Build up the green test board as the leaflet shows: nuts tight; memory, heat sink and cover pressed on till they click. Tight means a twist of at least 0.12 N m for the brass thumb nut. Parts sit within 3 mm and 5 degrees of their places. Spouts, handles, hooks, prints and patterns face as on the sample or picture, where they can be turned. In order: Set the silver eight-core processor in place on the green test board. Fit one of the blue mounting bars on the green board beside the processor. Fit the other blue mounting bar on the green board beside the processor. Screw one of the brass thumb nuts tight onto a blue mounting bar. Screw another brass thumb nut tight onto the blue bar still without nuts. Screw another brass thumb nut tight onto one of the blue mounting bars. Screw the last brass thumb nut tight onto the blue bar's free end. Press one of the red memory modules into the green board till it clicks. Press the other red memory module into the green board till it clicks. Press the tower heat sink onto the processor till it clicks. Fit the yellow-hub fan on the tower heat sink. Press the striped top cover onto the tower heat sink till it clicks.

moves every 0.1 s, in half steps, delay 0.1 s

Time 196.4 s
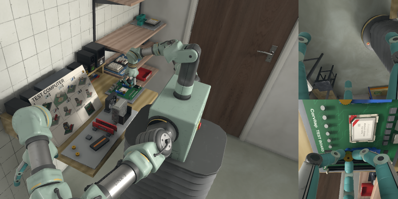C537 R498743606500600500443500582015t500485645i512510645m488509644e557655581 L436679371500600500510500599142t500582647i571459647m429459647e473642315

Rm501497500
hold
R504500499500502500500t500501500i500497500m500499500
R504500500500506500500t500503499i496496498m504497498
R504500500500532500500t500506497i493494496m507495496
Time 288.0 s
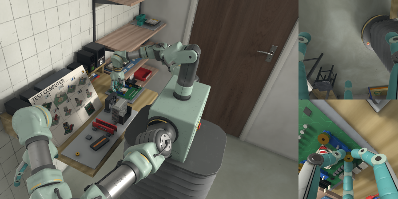C537 R475744590500600500403500522013t500486646i513507647m487507646e541660578 L436679371500600500510500599142t500582647i571459647m429459647e473642315

hold
hold
R503496501500498500500t500504498i494498497m505497497
R503496501500488500500t500501500i499500500m501500500
R502494499500452500500t500498500i501501500m499501500
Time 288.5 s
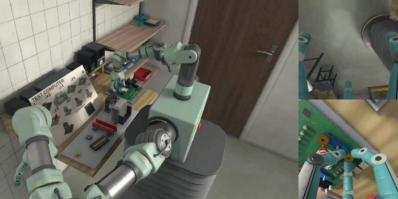C537 R475744591500600500403500522014t500486646i513508647m487508646e541660578 L436679371500600500510500599142t500582647i571459647m429459647e473642315

R502494499500412500500t500497500i502501500m497501500
R502492499500382500500
R502492499500370500500m498501500
R502494499500366500500m500501500
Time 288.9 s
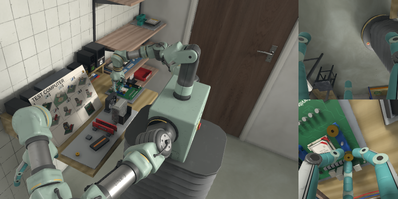C537 R475743591500600500403500476020t500483646i515509647m484509646e541659578 L436679371500600500510500599142t500582647i571459647m429459647e473642315

R504496499500364500500
R502498499500362500500t500499500i501501500e490490497
R502498499500362500500m499500500
R502498499500362500500t500499500
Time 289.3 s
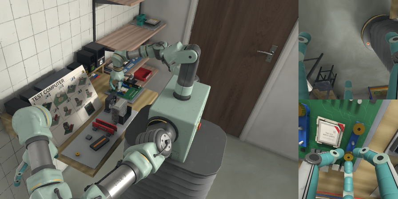C537 R475743591500600500447500415021t500482646i516509647m484509646e540658578 L436679371500600500510500599142t500582647i571459647m429459647e473642315

R502498499500364500500
R501496497500364500500
R502496499500364500500
R504498499500364500500
